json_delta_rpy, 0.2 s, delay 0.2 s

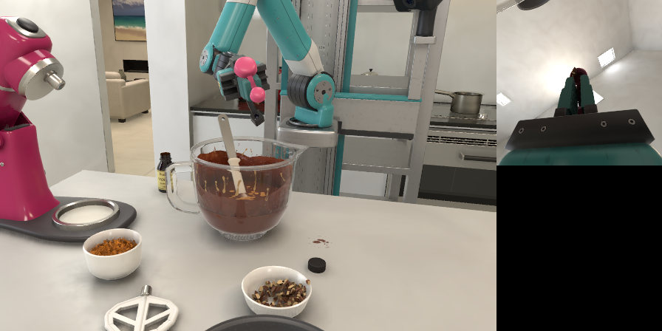R 644 -178 316, 87 48 -10, -45 86 24, 9. Camera 1377 -13 418, -92 -22 -32, -23 97 1

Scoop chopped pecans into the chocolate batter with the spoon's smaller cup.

{"arm": {"position": {"x": -0.9, "y": -4.5, "z": -0.2}, "rotation": {"roll": 0.0, "pitch": 0.0, "yaw": -0.4}, "grip": 0.00}}
